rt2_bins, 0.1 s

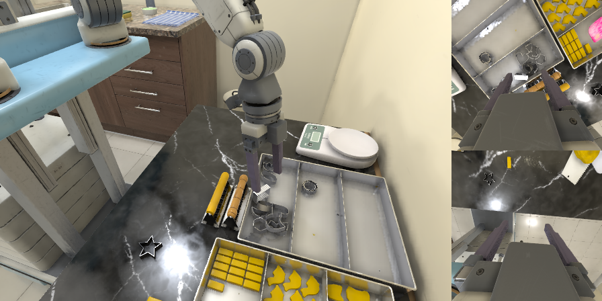R 524 -419 243, 0 0 -100, 0 -100 0, 80. L 823 -76 110, 19 -10 -98, -47 -88 0, 64. Camera 836 -427 473, -22 73 -65, 96 29 1

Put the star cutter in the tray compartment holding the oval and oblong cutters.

0 128 128 128 128 128 128 0 113 116 128 129 130 120 52
